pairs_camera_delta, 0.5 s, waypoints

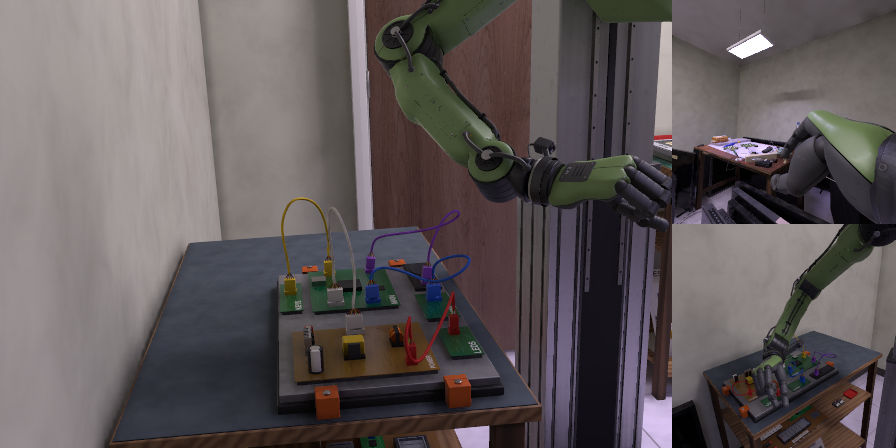R 409 -11 897, 82 57 -5, 22 -39 -90, 16, tips 15 25 125, 15 69 126, 7 44 74, -10 40 66. Base. Camera 1271, -5 -96 -27

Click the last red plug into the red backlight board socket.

done
